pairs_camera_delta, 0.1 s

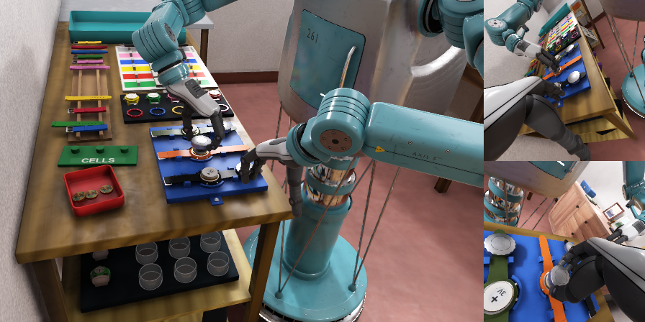R -89 -47 823, -10 81 57, 88 34 -33, 38, tips 15 21 124, 24 74 125, 6 74 125. L 53 56 670, -9 82 56, 66 47 -58, 96, tips 16 12 123, 24 -106 124, 6 -106 126. Base. Camera 1297, 11 -81 -57

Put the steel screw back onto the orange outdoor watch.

R: position x=-2 y=+5 z=+3 rotation rx=+0.0 ry=+0.1 rz=+0.1 grip=-14 thumb thumb_x=+1 thumb_y=+13 thumb_z=-3 index index_x=-1 index_y=-7 index_z=-1 middle middle_x=+0 middle_y=-6 middle_z=-2 | L: position x=+0 y=+0 z=+0 thumb thumb_x=+0 thumb_y=-1 thumb_z=+0 index index_x=+0 index_y=+0 index_z=+0 middle middle_x=+0 middle_y=+0 middle_z=-1
